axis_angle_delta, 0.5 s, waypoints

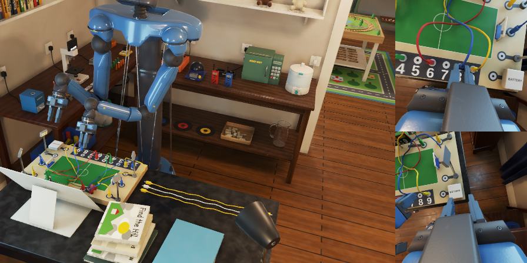R 447 -329 172, 54 0 -84, 0 -100 0, 35. L 497 -131 88, 53 0 -85, -1 -100 0, 12. Base. Camera 1937 829 1306, -81 -19 -55, -28 96 8

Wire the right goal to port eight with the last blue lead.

right position: -0.1 -0.2 0.1; rotation: -0.95 0.30 0.03 0.2
left position: 0.0 0.0 -0.8; rotation: -0.86 -0.27 -0.43 0.2; gripper: 0.0
base: 0.0 0.0 0.0
